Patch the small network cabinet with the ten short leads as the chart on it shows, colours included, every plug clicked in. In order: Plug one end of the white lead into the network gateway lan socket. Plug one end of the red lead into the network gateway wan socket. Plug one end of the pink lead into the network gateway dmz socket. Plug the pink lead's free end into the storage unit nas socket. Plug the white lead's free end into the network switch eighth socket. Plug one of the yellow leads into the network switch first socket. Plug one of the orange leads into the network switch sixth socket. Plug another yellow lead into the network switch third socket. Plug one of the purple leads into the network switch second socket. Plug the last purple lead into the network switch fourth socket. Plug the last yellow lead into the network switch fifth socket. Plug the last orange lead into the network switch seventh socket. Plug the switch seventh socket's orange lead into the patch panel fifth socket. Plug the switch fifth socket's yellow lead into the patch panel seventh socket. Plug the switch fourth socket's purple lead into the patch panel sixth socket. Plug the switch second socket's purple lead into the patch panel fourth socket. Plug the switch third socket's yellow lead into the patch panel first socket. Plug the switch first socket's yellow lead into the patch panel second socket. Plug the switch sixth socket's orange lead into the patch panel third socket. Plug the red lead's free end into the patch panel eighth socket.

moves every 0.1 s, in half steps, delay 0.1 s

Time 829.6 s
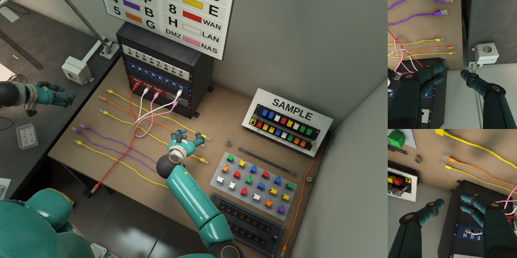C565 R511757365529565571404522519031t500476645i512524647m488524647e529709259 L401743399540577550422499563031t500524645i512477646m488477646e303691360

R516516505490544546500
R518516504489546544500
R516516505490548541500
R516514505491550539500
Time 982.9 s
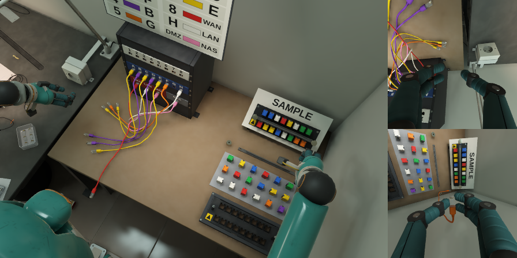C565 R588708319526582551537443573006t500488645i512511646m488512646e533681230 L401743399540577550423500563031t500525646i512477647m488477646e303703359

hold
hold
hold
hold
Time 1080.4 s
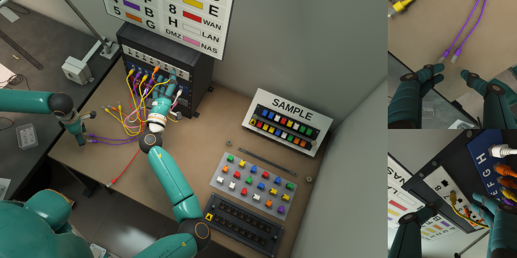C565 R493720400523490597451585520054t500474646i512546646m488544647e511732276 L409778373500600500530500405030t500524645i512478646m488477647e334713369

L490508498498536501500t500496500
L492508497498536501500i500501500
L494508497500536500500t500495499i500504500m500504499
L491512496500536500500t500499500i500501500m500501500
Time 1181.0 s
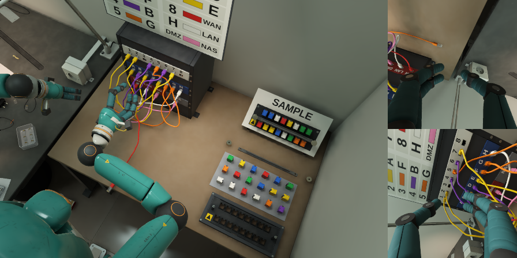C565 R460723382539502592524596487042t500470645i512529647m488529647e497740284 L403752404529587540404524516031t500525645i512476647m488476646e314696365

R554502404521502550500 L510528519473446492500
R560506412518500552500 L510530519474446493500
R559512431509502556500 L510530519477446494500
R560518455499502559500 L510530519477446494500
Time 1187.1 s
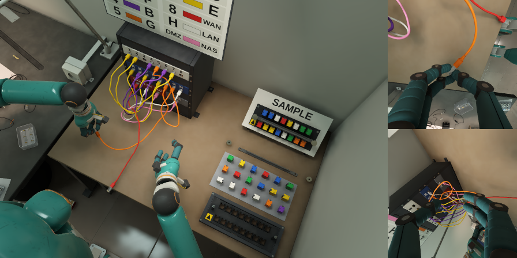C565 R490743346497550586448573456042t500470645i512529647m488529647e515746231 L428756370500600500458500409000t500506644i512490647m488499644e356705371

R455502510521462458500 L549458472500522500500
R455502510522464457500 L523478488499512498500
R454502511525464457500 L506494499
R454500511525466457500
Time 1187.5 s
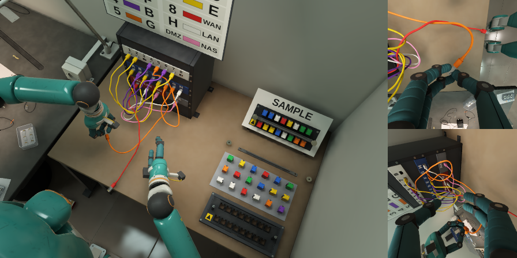C565 R481744347488540591483589458042t500470645i512529647m488529647e516744229 L437749365500600500445500416000t500506644i512490647m488499644e363702371

R455500510527468457500e517476507 L500502500
R455502510527468457500e525462514
R455504510530470457500e527458522
R454502511531472456500e520466526
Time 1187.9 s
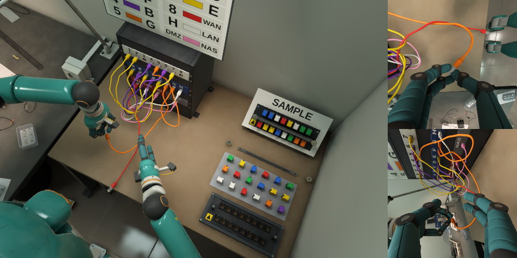C565 R470743350475527593527594480042t500470645i512529647m488529647e522736232 L437749365500600500445500416000t500506644i512490647m488499644e363702371

R454504511532472458500e512480528
R454500511534474457500e504492529
R454504511537476458500e497504529
R452500512539478459500e490514528
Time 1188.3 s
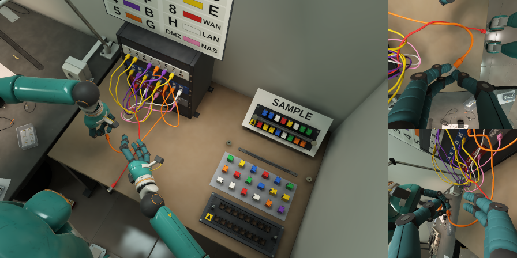C565 R459744353463513592557581511042t500470645i512529647m488529647e523734238 L437749365500600499445500416000t500506644i512490647m488499644e363702371

R454502511538480460500e483524523
R460502510532484467500e480528517
R472500508524490476500 Lt500491496i500515493
R487502505512496489500
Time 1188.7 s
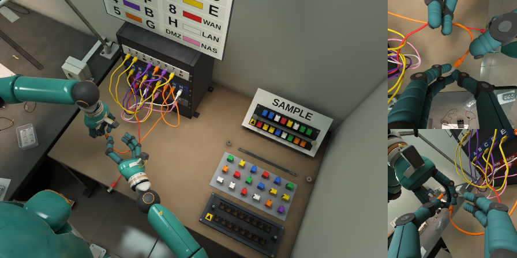C565 R449744355453501588573557538042t500470645i512529647m488529647e519739242 L437749365500600500445500416000t500506644i512490647m488499644e363702371

hold
R502500499500500500500
hold
R495504498497502504500t500506500i500493500m500493500
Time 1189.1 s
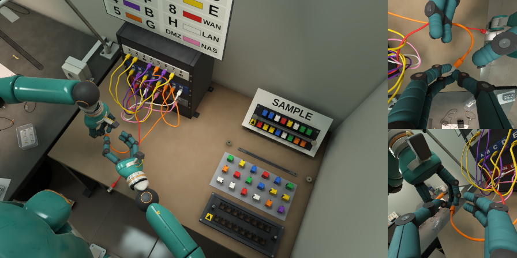C565 R448744355452500588574553541042t500470645i512529647m488529647e518740242 L437749365500600500445500416000t500507645i512491647m488499644e363702371

R484516495490508512500t500511500i500488500m500488500
R473528492484514517500t500507500i500495500m500495500
R468534490481518519500t500511497i500491498m500491498
R469530496482516518500t500504500i500496500m500496500
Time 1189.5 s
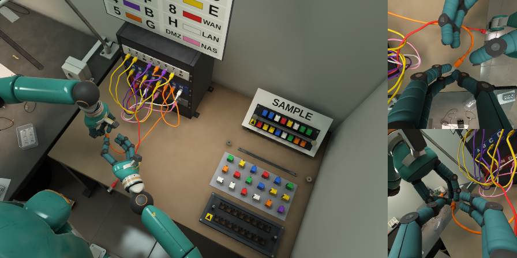C565 R445748354457502590572561533025t500478645i512521647m488521647e517743243 L437749365500600500445500416000t500507645i512491647m488499644e363702371

R473522517489510513500t500510497i500491498m500491498
R478512527494504505500t500498502i500500501m500500501
R488506520t500505499i500495499m500495499
Rt500496502i500502501m500502501
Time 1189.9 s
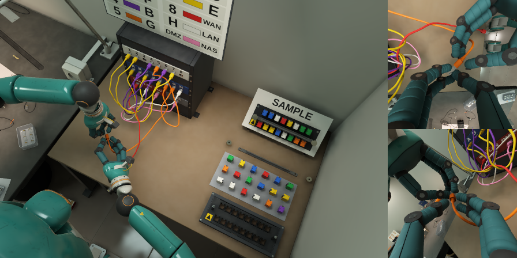C565 R440753357464507593568570521012t500486644i512515646m488515646e512747248 L437749365500600500445500416000t500507645i512491647m488499644e363702371

hold
Rm500503501
hold
Rt500515497i500483494m500515500
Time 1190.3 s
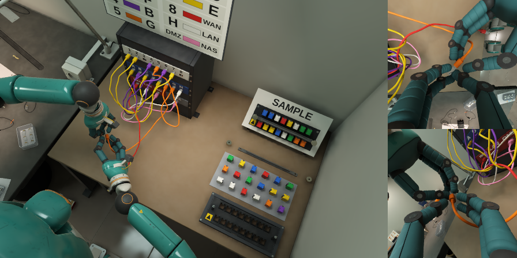C565 R439753358464507593568570521016t500483645i512516647m488516647e512747249 L437749365500600500445500416000t500507645i512491647m488499644e363702371

Ri500478490m500515500
Ri500479489m500514500
Rt500514495i500479489
Rt500518492
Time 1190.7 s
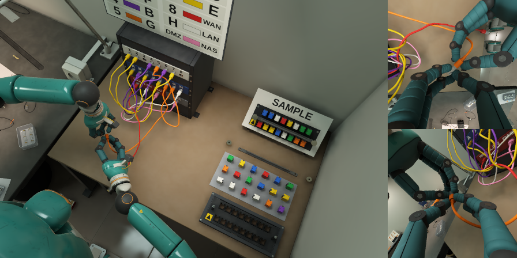C565 R439753358464507593568570521013t500490645i512509644m488531647e512747249 L437749365500600500445500416000t500507645i512491646m488499644e363702371

Ri500480489
hold
Rt500515493i500478488
hold
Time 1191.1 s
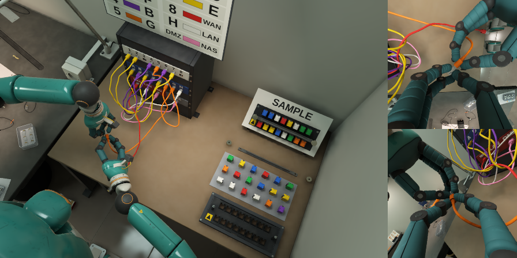C565 R439753358464507593568570521012t500492645i512510645m488533647e512747249 L437749365500600500445500416000t500507645i512491646m488499644e363702371

hold
Lt500494498i500509496m500503499
Lt500499500i500502500m500501500
Lt500501500i500499500m500499500
Lt500502500i500498500m500497500
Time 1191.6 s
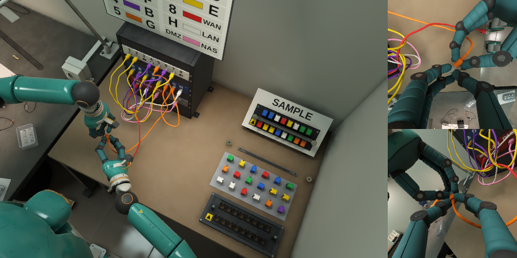C565 R439753358464507593568570521012t500492645i512510645m488533647e512747249 L437749365500600500445500416000t500508645i512490647m488498645e363702371

Lt500504499i500497499m500496499
Lt500507499i500494499m500491500
Lt500515500i500485499m500481502
Li500485500
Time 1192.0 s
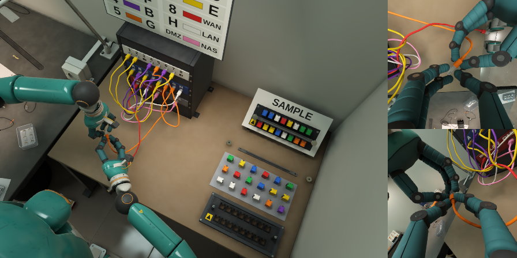C565 R439753358464507593568570521012t500492645i512510645m488533647e512747249 L437749365500600500445500416012t500516645i512483646m488489645e363702371

Li500493501m500488502
Lm500494501
L500488500t500503500i500502500
L500456500t500501500e500456504
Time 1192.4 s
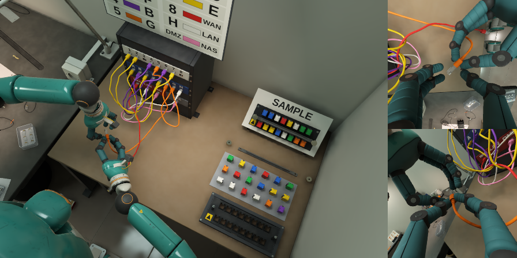C565 R439753358464507593568570521012t500492645i512510645m488533647e512747249 L437749365500600499445500416030t500524645i512475647m488478646e363702371

L484440508e484436508
L449456527502504499500e447456510
R502494504497504506500 L425484537506514499500
R506472512491510521500 L429496533513534495500
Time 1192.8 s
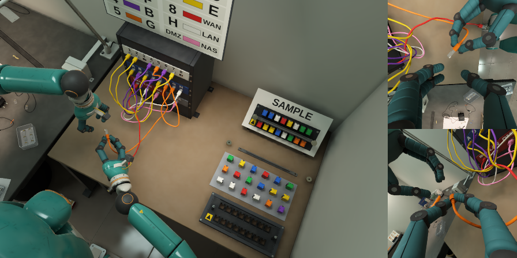C565 R440752358465507593567572520012t500492645i512510645m488533647e511747249 L427739370501600502441502419031t500525645i512476647m488477647e353692373

R514450518484516533500 L445502524517550493500
R520438521478522545500 L457504520521556493500
R521432523479524550500 L457506520522556495500
R520430526479524551500e485502540 L455506521523556497500
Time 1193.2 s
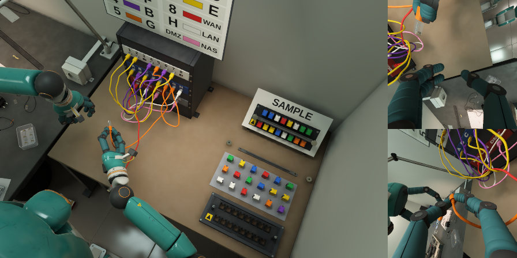C565 R444740362476511596542591500012t500492645i512510645m488533647e512745256 L417740375510598516415517450031t500525645i512476647m488477647e337692372

R520432526481526550500 L457506520524554499500
R520432526484528551500 L459506521527554499500
R520430526487528552500 L462504527528554501500
R521434527487528552500 L470508534529554503500
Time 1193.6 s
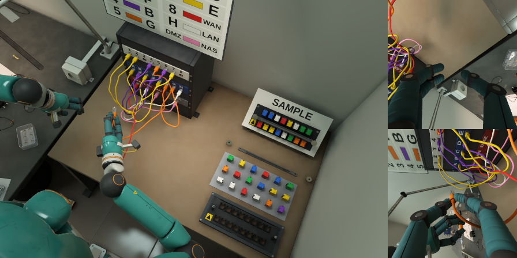C565 R448725368490516598502599484012t500492645i512510645m488533647e506746266 L408741381520593530403523492031t500525645i512476647m488477647e322691369

R523446535488528551500 L478508541529552503500
R524468551491530552500 L482508543530552505500
R526488563494530553500e429522546 L482508543532552506500
R528500571496530549500 L480508544533550507500
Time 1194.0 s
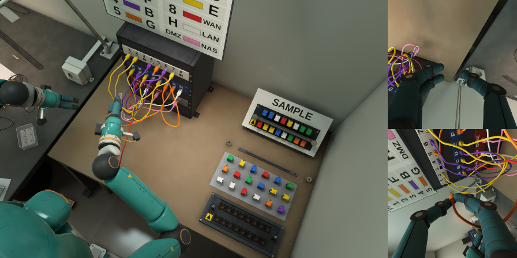C565 R453717376502521598465592481012t500492645i512510645m488533647e497748275 L404742389530587540406518530031t500525645i512476647m488477647e313690365

R530502579498524539500 L481508542533546507500
R535502588499514523500 L485506535531538507500
R537502589 L491504525521528505500
R535502579e496470531 L496502513511514503500
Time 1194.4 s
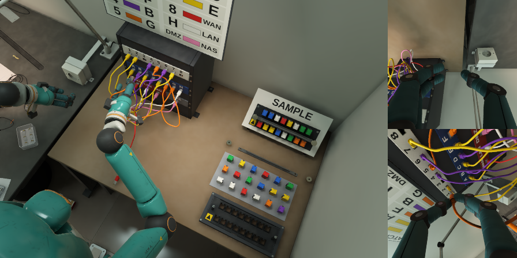C565 R461718394510525596441579486012t500492645i512510645m488533647e487748285 L401743398539578549420502560031t500525645i512476647m488477647e304689361

R526502563
R519500544
R513500529
hold
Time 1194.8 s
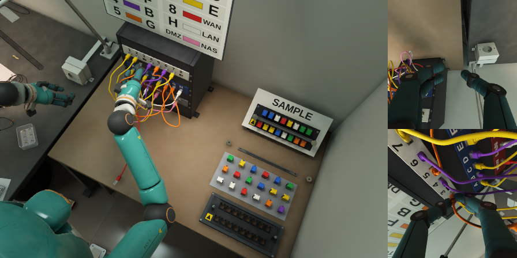C565 R466718407510525596441579486012t500492645i512510645m488533647e486742291 L400743399540577550422500563031t500525645i512476647m488477647e303689360

R502500504
hold
hold
hold
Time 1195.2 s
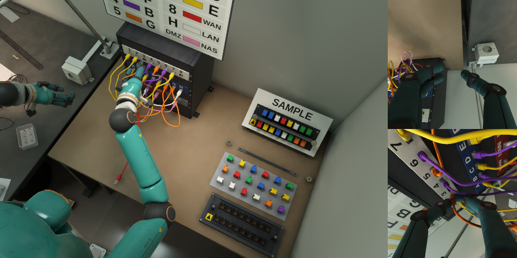C565 R466718408510524596441580486012t500492645i512510645m488533647e486741291 L400743399540577550422500563031t500525645i512476647m488477647e303689360

R502502508501504497500
R505504513503506496500
R504502512
R505500509
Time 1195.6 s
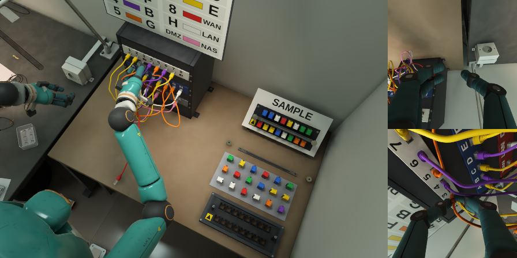C565 R467718410513523596442581488012t500492645i512510645m488533647e485741292 L400743399540577550422500563031t500525645i512476647m488477647e303689360

R506496503
R507494501
R508494498
R508494498
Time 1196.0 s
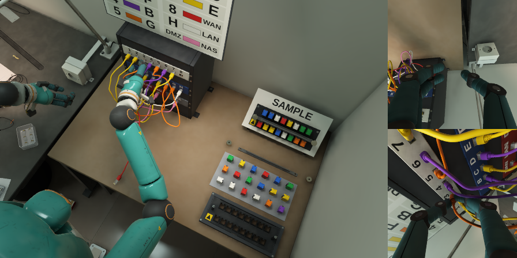C565 R468718410513523596442581488013t500492645i512510645m488534647e485740293 L400743399540577550422500563031t500525645i512476647m488477647e303689360

R506494499
R504496500502502499500
R501502502509508495500
R496506502515516494500
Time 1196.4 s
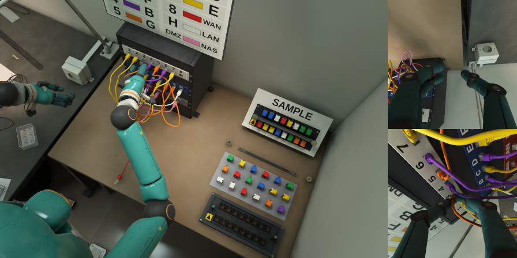C565 R469717410515521597443582491012t500493645i512511645m488533647e485740292 L400743399540577550422500563031t500525645i512476647m488477647e303689360

R495506503520518494500
R496508505521518493500 L500502500
R497508506521518493500
R495508507519518492500
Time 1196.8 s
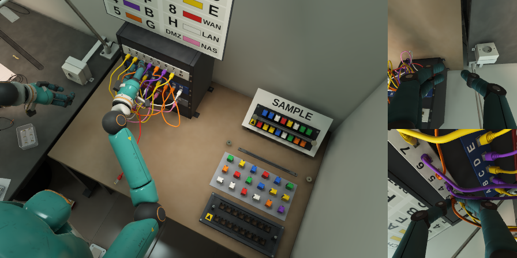C565 R468719411529506596446584510012t500493645i512511645m488533647e476747291 L400743399540577550422500563031t500525645i512476647m488477647e303689360

R495506507515514494500
R495506507513512495500
R497504506509508495500
R498502505505504497500
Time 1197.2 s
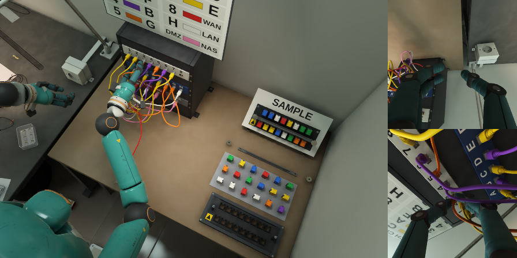C565 R467720411537497593451585522012t500493645i512511645m488533647e469749291 L400743399540577550422500563031t500525645i512476647m488477647e303689360

R500502504
hold
hold
R506502511
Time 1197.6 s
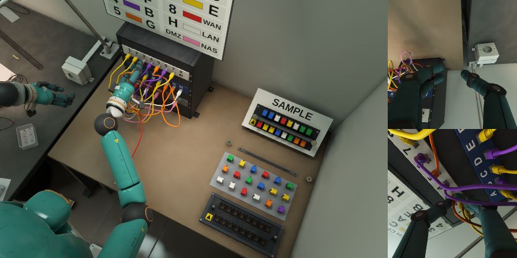C565 R467720411538496593452584523012t500493645i512511645m488533647e469749291 L400743399540577550422500563031t500525645i512476647m488477647e303689360

R511502517
R513502516
R515502515
hold
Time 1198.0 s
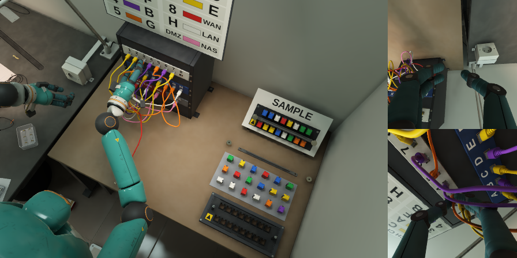C565 R467720413537496593452584523012t500493645i512511644m488533647e469748292 L400743398540577550422500563031t500525645i512476647m488477647e303689360

R512504514
hold
hold
R513504516
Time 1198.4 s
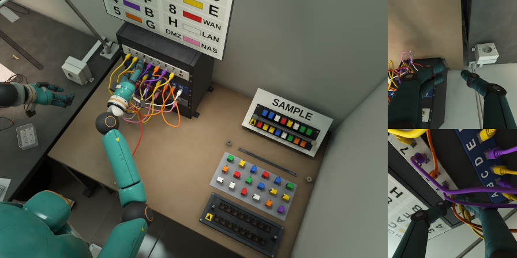C565 R467720413537496593452584523012t500493645i512511644m488533647e469748292 L400743398540577550422500563031t500525645i512476647m488477647e303689360

R514506518
R515506519
R518506522
R519508524
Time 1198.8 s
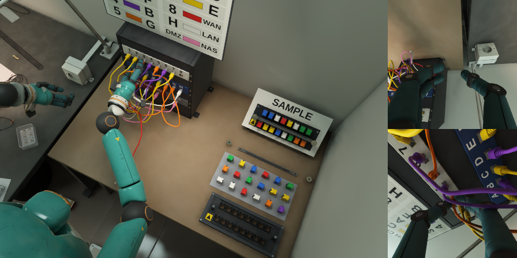C565 R468720413537495593452584523012t500493644i512511644m488533647e469748293 L400743398540576550422500563031t500525645i512476647m488477647e303689360

R519508524
R521508523
R522508525
hold
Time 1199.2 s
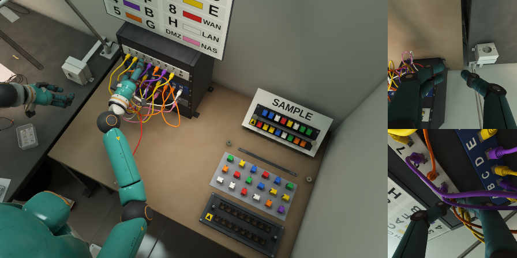C565 R468721414537495593452584523012t500493644i512511643m488533647e469747293 L400743398540576550422500563031t500525645i512476647m488477647e303689360

R520506521
R512502510
R501498497
R496496493
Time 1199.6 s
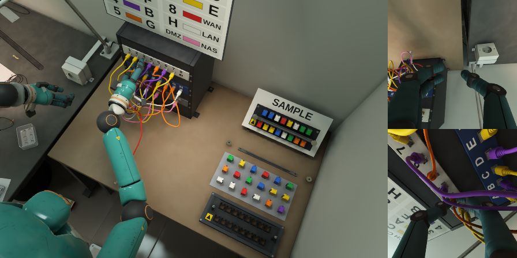C565 R468721414537496593452584523012t500493645i512511644m488533647e469748293 L400743399540577550422500563031t500525645i512476647m488477647e303689360

R495496491
hold
R496498493
hold
hold
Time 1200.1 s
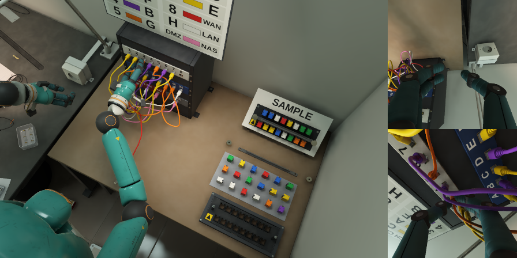C565 R468720413537496593452584523012t500493645i512511644m488533647e469748292 L400743399540577550422500563031t500525645i512476646m488477647e303689360

Rt500497499i500501500m500485500
Rt500473500i500521503m500492500
Rt500469499i500524502
Rt500477500i500521501
Rt500495500i500506500m500497498
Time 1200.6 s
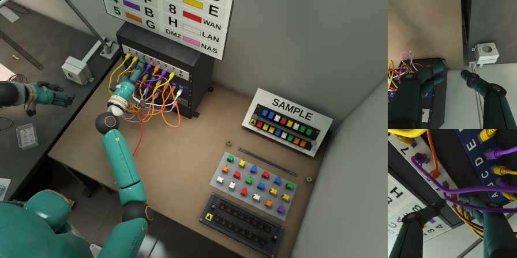C565 R467720413538496593452584524037t500473645i512525647m488529648e469748292 L400743399540577550422500563031t500525645i512476647m488477647e303689360

Rt500504501i500498500
Ri500495500
Rt500503500
hold
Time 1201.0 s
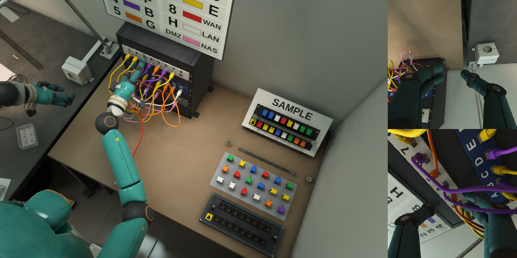C565 R467720413537496593452585523044t500469646i512531647m488529647e469748292 L400743399540577550422500563031t500525645i512476647m488477647e303689360

Rm500497499
R497500495499500498500
R485500472494500488500
R476500449486500473500m500498499e513522473
R480504449479500459500
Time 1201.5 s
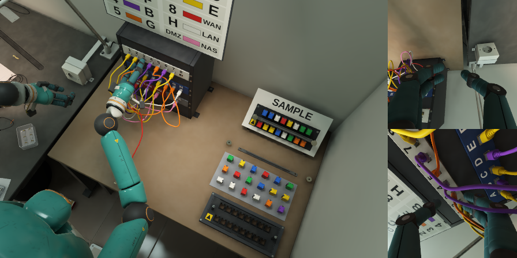C565 R465720409537496593458588520040t500470645i512529647m488526646e470751289 L400743399540577550422500563031t500525645i512476647m488477647e303689360

R489508461474500450500m500501500 L501500497497498499500
R494508467474500446500m500502500 L510504485490484494500
R497508468474500446500m500503500 L521510471482470487500
R501506463471500445500 L529516460474460484500
